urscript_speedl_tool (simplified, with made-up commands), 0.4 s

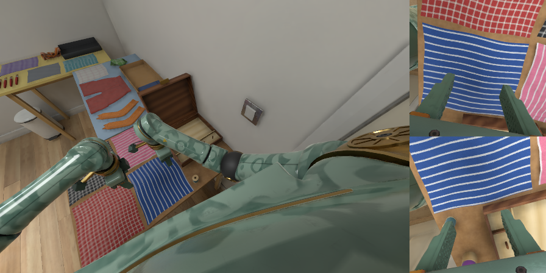R -168 543 265, 0 100 0, -57 0 82, 60. L -305 537 172, 0 100 1, -56 -1 83, 60. Base. Camera 736, 0 82 57, 100 0 0

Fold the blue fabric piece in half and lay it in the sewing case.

right: speedl(in_tool([0.000, -0.002, 0.091, 0.00, 0.00, 0.00]), a=5)
right: rq_move(116)
left: speedl(in_tool([0.001, -0.002, 0.092, 0.00, 0.00, 0.00]), a=5)
left: rq_move(116)
set_base([0.000, 0.000, 0.000])
